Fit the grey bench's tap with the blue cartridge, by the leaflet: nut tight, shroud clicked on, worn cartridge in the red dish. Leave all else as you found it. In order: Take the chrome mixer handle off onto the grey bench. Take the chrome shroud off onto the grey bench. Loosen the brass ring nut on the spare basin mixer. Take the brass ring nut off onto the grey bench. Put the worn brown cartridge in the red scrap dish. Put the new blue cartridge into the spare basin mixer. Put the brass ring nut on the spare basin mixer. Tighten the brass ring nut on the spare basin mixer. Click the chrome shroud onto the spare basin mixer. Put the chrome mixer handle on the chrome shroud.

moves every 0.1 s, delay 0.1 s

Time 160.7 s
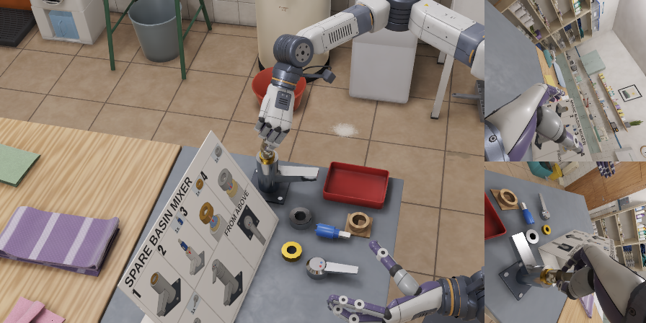C547 R497762505458591500500501400008t515531624i516564625m506543566r490540559l479540554e582721573 L531721383423485562564482575096t515512623i521394624m504394625r487393622l472396602e618800368

R527483497499505497500
R543494496499508495500m500501499
R552501495499510494500t501507499r500501499l500501499
R553506495499510493500t501509498i501492498m500501499
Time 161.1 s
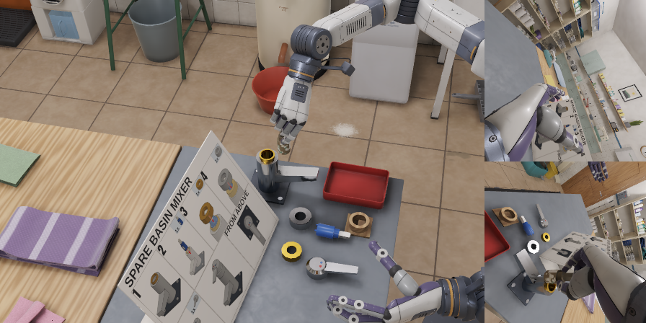C547 R510757503462592503492500400008t515531624i515563625m506544564r490541558l479541552e588719577 L531721383423485562564482575096t515512623i521394624m504394625r487393622l472396602e617800367

R553510495498511493500t501510498i501490498m500501499e529499517
R552513495498512493500t501512497i502488497r499501499
R552515495498512493500t501513496i502486496
R551518495498512492500t501515495i502485495m500500499
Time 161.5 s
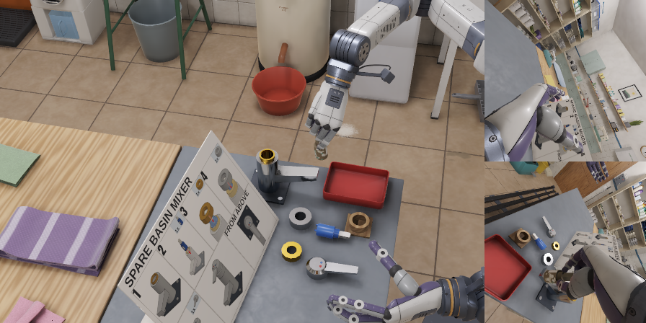C547 R531761501471595506477499403008t515531624i515563625m507545563r490542557l478542551e599719583 L531721383423485562564482575096t515512623i521394624m504394625r487393622l472396602e618800367

R550522495498511492500t502516495i503484495r500501499
R547525496499511493500
R539528496499509494500
R530528497499508495500
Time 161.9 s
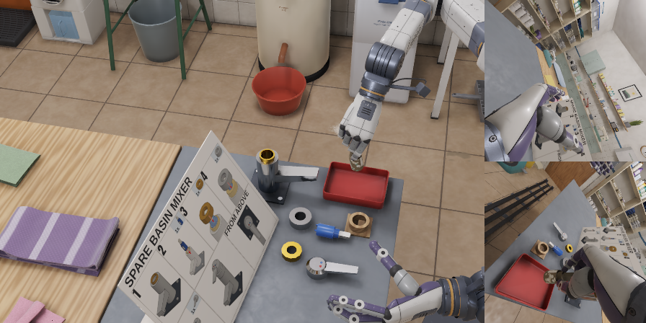C547 R550770498481598507462499408007t515532624i516563625m507545562r490543556l478542551e609721587 L531721383423485562564482575096t515512623i521394624m504394625r487393622l472396602e618800367

R518525498499505496500
R509520499500503497500t501510497i501489496l500500499
R503511500t501505499i500494498
R501504500
